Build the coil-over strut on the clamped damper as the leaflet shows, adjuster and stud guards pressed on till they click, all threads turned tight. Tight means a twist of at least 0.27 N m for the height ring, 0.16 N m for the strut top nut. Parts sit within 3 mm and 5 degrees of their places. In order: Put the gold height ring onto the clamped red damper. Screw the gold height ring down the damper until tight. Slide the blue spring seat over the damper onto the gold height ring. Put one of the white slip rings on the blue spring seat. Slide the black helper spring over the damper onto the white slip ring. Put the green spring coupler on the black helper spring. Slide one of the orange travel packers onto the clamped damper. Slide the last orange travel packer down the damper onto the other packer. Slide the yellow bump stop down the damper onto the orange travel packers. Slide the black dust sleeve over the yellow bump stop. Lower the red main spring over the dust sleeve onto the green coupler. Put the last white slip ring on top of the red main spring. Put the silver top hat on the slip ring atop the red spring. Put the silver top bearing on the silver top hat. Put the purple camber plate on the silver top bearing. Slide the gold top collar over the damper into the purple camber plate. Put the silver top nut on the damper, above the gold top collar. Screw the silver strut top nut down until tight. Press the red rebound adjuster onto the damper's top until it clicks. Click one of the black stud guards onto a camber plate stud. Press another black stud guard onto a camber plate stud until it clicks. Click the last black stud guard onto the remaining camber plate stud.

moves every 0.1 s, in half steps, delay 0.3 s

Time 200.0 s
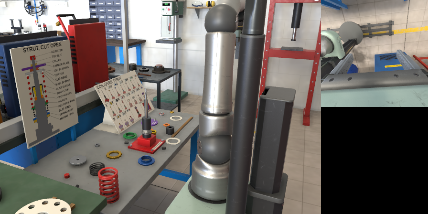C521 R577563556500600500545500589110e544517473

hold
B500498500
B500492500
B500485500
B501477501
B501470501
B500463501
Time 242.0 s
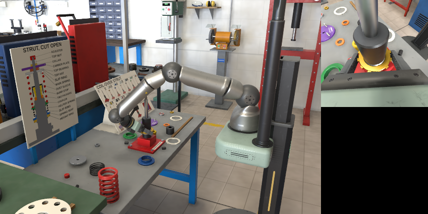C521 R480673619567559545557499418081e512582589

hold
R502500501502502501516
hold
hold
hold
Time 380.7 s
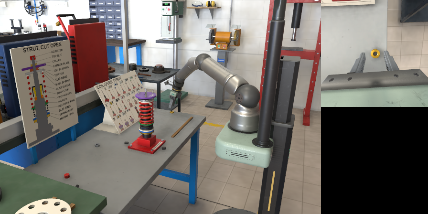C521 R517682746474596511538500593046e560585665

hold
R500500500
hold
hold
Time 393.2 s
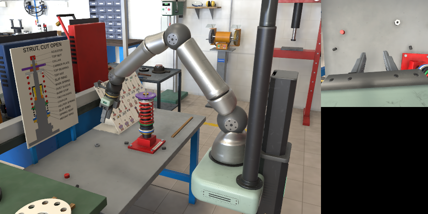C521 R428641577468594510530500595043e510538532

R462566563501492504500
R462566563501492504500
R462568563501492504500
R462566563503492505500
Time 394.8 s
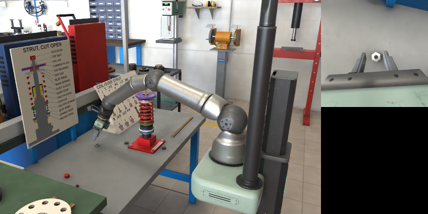C521 R406682615459591505513500599043e494586565

R499520502
R500512500
hold
hold
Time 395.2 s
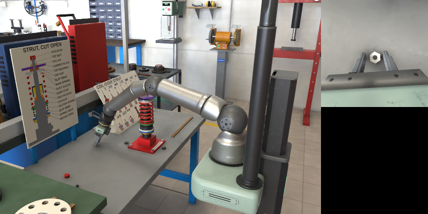C521 R406691616459591505513500599043e493593566

R500500500500500500460
R500500500500500500460
R500500500500500500466
hold
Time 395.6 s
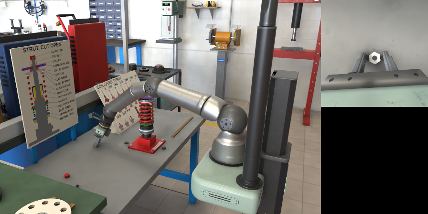C521 R406693616459591505513500599043e493594566

R500496500
R500474500
R500446500
R502420501
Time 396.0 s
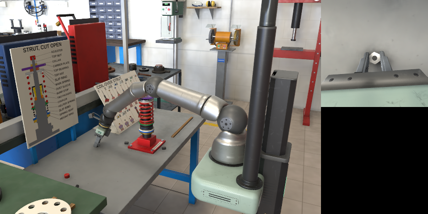C521 R406693616459591505513500599026e493594566

R504406499
R513396498499496497500
R521396499499492497500e523430487
R534398500500492500500e532424487
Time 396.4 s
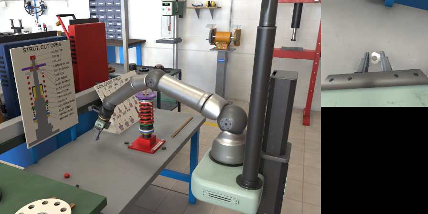C521 R407676616459591506513500599026e495582565

R542400501500492500500
R552404502498494499500
R556408502498494499500
R557408500500494500500
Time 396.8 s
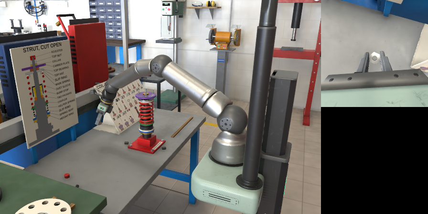C521 R414654616459591503507500600026e503565562

R556408502500494500500
R558408502
R558410502500496500500
R559410500
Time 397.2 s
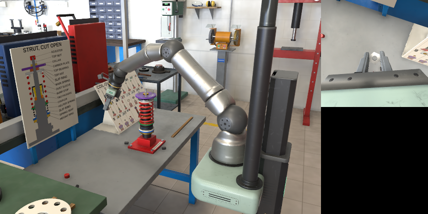C521 R425635616459591502503500600026e511553560

R561412501499496497500
R565412502499496497500
R568420503
R582446502
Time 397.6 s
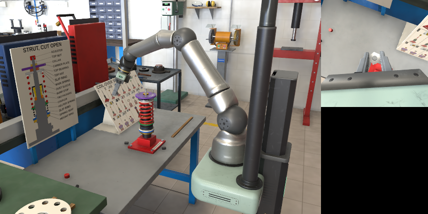C521 R440613617459591500500500600026e526538554

R594474503
R598502503500502500500
R594520503
R577522502
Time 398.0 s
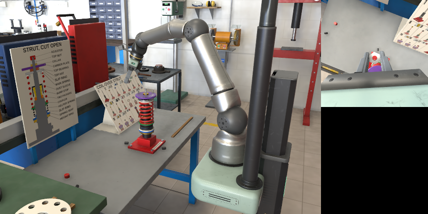C521 R458600617459591500499500600026e538529548

R556518502
R530510499
R508504501
hold
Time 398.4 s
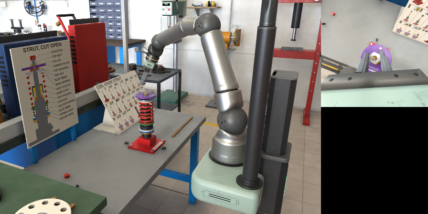C521 R474604618459591500500500600026e545526545

hold
hold
hold
hold
R501498503
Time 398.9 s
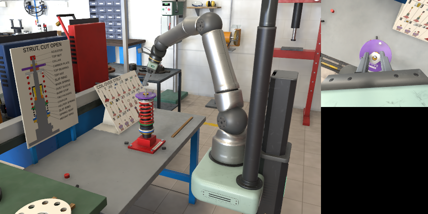C521 R476605618460591500500500600026e547525545

hold
R500500500
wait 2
R500518500
R500534500499502502500
R498534499
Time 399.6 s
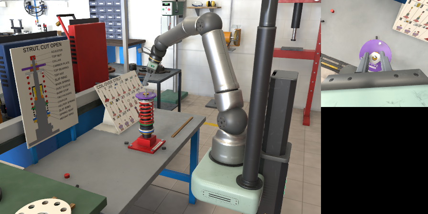C521 R476605618460591500500500600026e547525545

R500526500
R500522500
R500520500
hold
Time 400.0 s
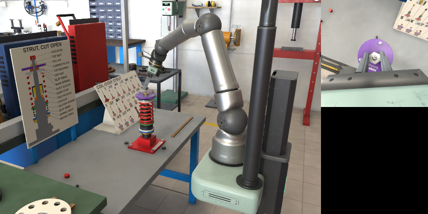C521 R476611618459591500501500600026e546526546

R498504499
hold
hold
R497502501500500500513
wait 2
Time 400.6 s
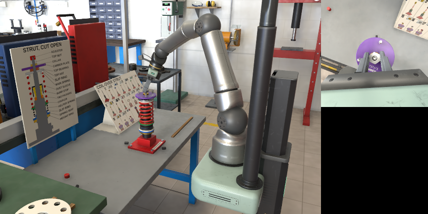C521 R476614618459591501501500600026e546526547

hold
R503500499501488492500
R505502497501470477500
R505504497504446468500
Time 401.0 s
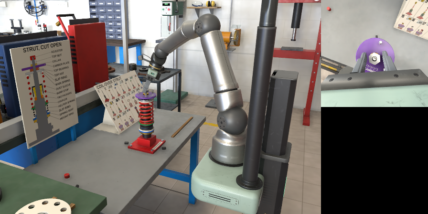C521 R476614618459591500501500600039e545527547

R505502497509422465500
R506502500516410465500
R508502502521408469500
R504500501518422478500
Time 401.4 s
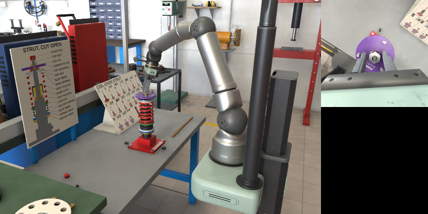C521 R477615618481598492461500592039e540531552

R502500501509444490500
R500500500503468497461
R502500501502488501500
hold
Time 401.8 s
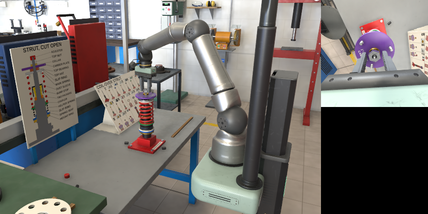C521 R478615618500600499419500559039e536532553

hold
R500500500500510500500
R500500500500530500500
R500500500500554500500
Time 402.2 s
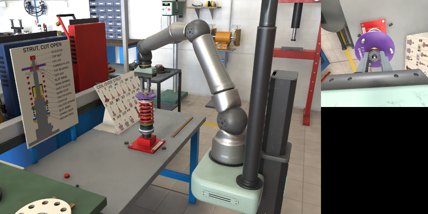C521 R478615618500600500414500550026e536532553

R500500500500576500500
R500502500500592500500
R500502500500600500500
R500502500500604500500
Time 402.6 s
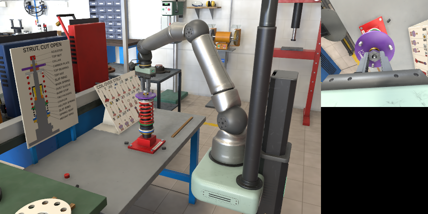C521 R478615618500600500433500574026e535532552

R500502500500606500500e478500482
R500502500500604500500
R500502500500604500500
R500502500500606500500
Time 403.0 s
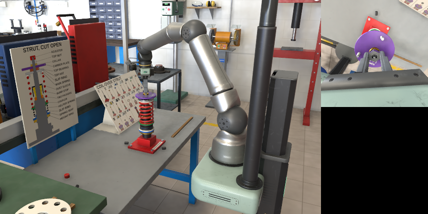C521 R478615618500600500515500599026e531532548

R500502500500606500500
R500502500500604500500
R500502500500604500500
R500502500500604500500
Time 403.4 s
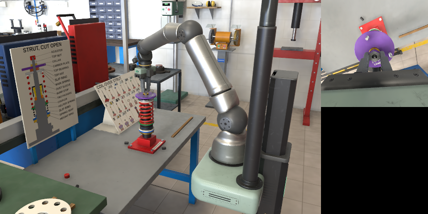C521 R478615618500600500576500565026e528532546

R500502500500606500500
R500502500500606500500
R500502500500606500500
R500502500500606500500
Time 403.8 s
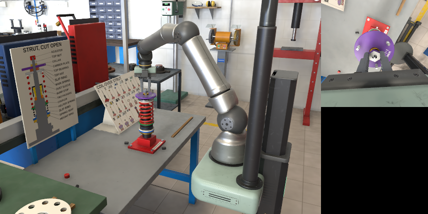C521 R478615618500600500600500491026e524533543

R500502500500604500500
R500502500500600500500
R500502500500594500500
R500502500500578500500
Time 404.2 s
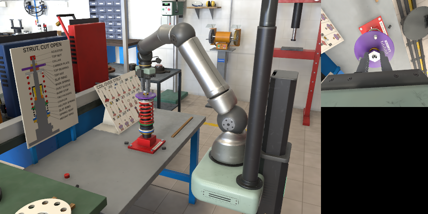C521 R478615618500600500561500421026e520534541

R500502500500556500500
R500502500500532500500
R500502500500512500500
hold
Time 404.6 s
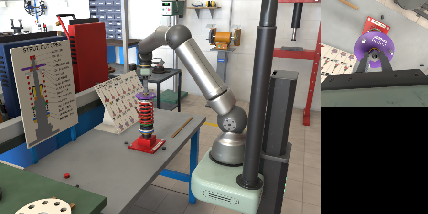C521 R478615618500600500500500400026e516536538

hold
R500502500498500499513
hold
hold
hold
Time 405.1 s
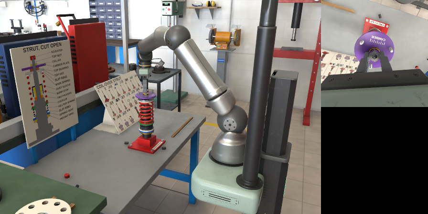C521 R478615618500600500490500400026e515537538

R500498500502488501500
R500498500502470501500
R502500501500448500500
R499502502500424500500
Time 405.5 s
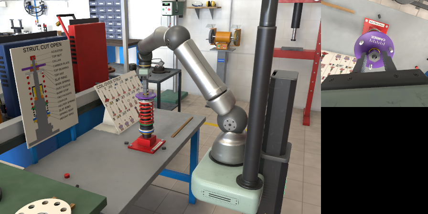C521 R478615618500600500490500400039e515537538

R500500500500408500500
R500498500500398500500
R500500500500392500500
R500500500500392500500
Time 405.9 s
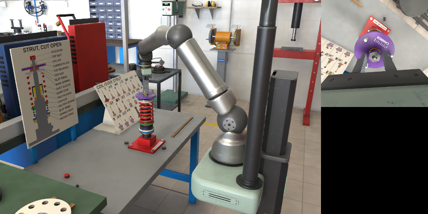C521 R478615618500600500538500407039e519535540

R500500500500392500500
R500500500500390500500
R500500500500390500500
R500500500500392500500
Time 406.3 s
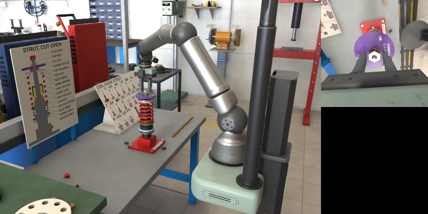C521 R478615618500600500590500456039e523534542

R498500499500392500500
R500500500500392500500e510500509
R500500500500390500500
R500500500500390500500
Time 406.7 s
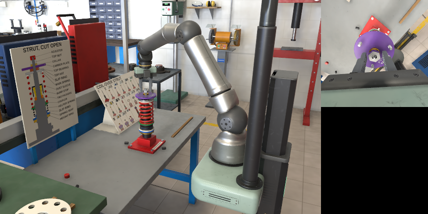C521 R478615618500600500593500537039e527533545

R500498500500392500500
R500500500500392500500
R500500500500392500500
R500500500500392500500
